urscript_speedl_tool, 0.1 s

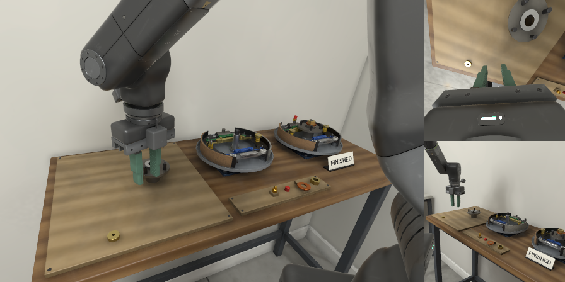R -108 289 421, 1 100 1, 63 -1 77, 31. Base. Camera 386, 4 43 90, 100 -9 0

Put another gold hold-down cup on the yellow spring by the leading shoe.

speedl(in_tool([-0.067, -0.238, 0.138, -0.01, 0.01, 1.01]), a=5)
rq_move(183)
set_base([0.000, 0.000, 0.00])
